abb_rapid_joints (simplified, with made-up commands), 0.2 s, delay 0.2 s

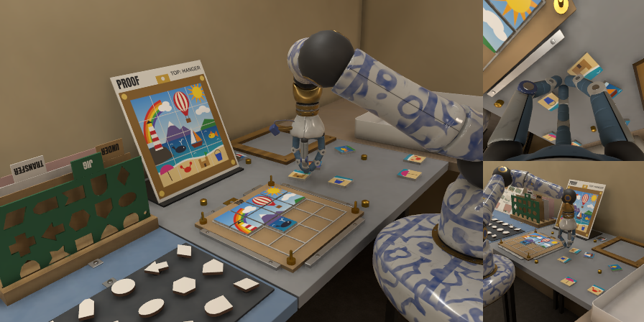R joints -44 57 -77 103 59 72 10, 518 -43 869, 0 0 -100, 50 -87 0, 6, tips 0 -12 147, 10 5 147, -9 5 147. Torso joints 466. Base. Camera -178 769 1321, 71 -59 -37, -66 -75 -6
MoveAbsJ [-44.4,56.8,-76.6,102.9,59.1,71.6,10.4], v10, fine, tool0;
g_MoveTo 5.9;
Set_thumb [0.0,-11.7,146.7];
Set_index [9.6,5.3,147.3];
Set_middle [-9.0,5.1,147.0];
Set_torso [465.6];
Set_base [0.0,0.0,0.0];

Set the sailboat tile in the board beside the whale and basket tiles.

MoveAbsJ [-43.2,56.4,-76.3,101.7,58.3,72.0,8.6], v40, fine, tool0;
g_MoveTo 15.9;
Set_thumb [0.0,-19.1,146.9];
Set_index [16.1,8.9,146.7];
Set_middle [-16.0,9.8,146.3];
Set_base [0.1,-0.1,0.0];
